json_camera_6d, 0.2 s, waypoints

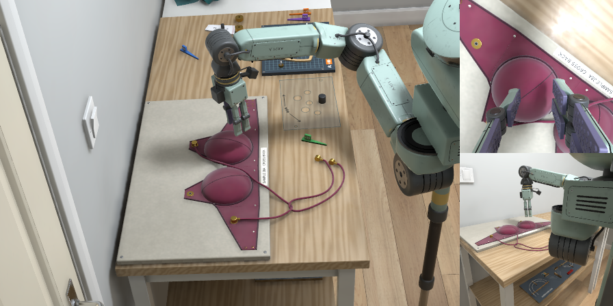R 16 -81 2017, 14 71 69, 56 52 -65, 40. Base. Camera 1366, -8 -76 -65
{"arm": {"position": [0.016, -0.081, 2.017], "rotation": [0.818, -0.477, 0.321, 0.557, 0.518, -0.649], "gripper": 0.040}, "base": [0.000, 0.000, 0.000]}

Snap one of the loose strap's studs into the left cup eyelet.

{"arm": {"position": [0.072, -0.075, 2.004], "rotation": [0.724, -0.580, 0.374, 0.666, 0.444, -0.600], "gripper": 0.040}, "base": [0.000, 0.000, 0.000]}
